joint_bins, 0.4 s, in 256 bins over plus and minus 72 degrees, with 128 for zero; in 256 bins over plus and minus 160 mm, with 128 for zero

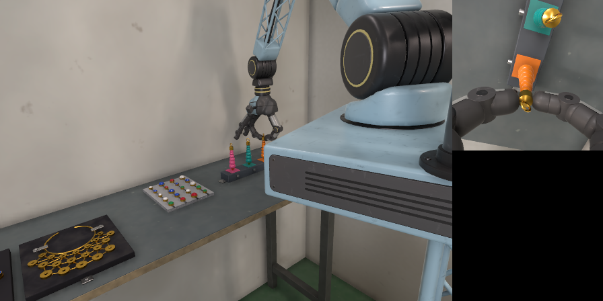R joints 44 43 9 107 -11 31 -26, 573 -387 115, 1 1 -100, 100 -4 1, 11, tips 0 -20 157, 30 112 167, 0 14 160, -30 113 166. Torso joints 610. Base. Camera -55 582 457, 62 -72 -31, -77 -63 -7

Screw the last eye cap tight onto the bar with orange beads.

112 128 107 128 156 129 190 0 128 128 128 128 128 128 128 128 128 128 128 128 128 128 128 128
